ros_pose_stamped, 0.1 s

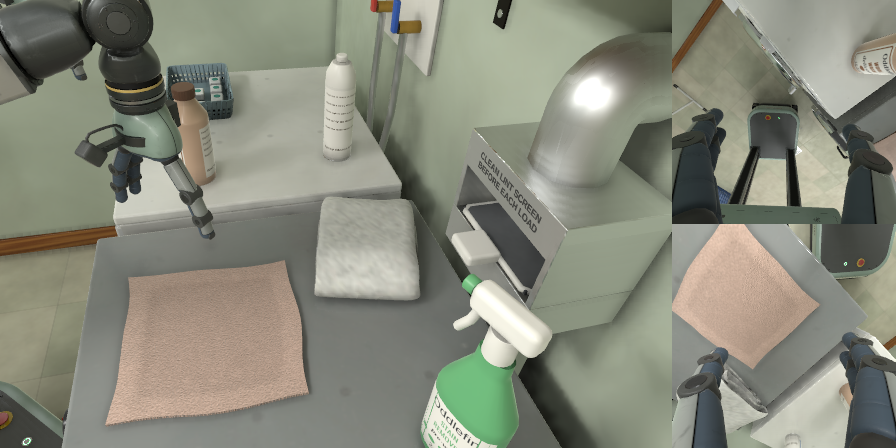R 419 -464 161, 0 0 -100, 2 100 0, 126, tips 0 -73 147, 12 72 147, -12 72 147. L 554 -71 218, 0 0 -100, 0 -100 0, 126, tips 0 75 145, 12 -74 147, -12 -74 147. Camera 101 -892 563, 67 36 -65, 51 -86 5
right_pose: {position: {x: 0.4195, y: -0.4637, z: 0.1607}, orientation: {x: -0.009, y: -1.000, z: 0.001, w: 0.001}}
right_gripper: {position: 0.1261}
right_thumb: {thumb_x: 0.0000, thumb_y: -0.0726, thumb_z: 0.1465}
right_index: {index_x: 0.0115, index_y: 0.0718, index_z: 0.1474}
right_middle: {middle_x: -0.0115, middle_y: 0.0718, middle_z: 0.1474}
left_pose: {position: {x: 0.5539, y: -0.0713, z: 0.2177}, orientation: {x: 1.000, y: 0.000, z: -0.001, w: 0.001}}
left_gripper: {position: 0.1261}
left_thumb: {thumb_x: 0.0000, thumb_y: 0.0752, thumb_z: 0.1454}
left_index: {index_x: 0.0115, index_y: -0.0741, index_z: 0.1465}
left_middle: {middle_x: -0.0115, middle_y: -0.0741, middle_z: 0.1465}

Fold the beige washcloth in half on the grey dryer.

right_pose: {position: {x: 0.4192, y: -0.4673, z: 0.1603}, orientation: {x: -0.100, y: -0.995, z: 0.002, w: 0.001}}
right_gripper: {position: 0.1217}
right_thumb: {thumb_x: 0.0000, thumb_y: -0.0701, thumb_z: 0.1458}
right_index: {index_x: 0.0115, index_y: 0.0689, index_z: 0.1469}
right_middle: {middle_x: -0.0115, middle_y: 0.0689, middle_z: 0.1469}
left_pose: {position: {x: 0.5525, y: -0.0732, z: 0.2176}, orientation: {x: 1.000, y: 0.000, z: 0.000, w: 0.001}}
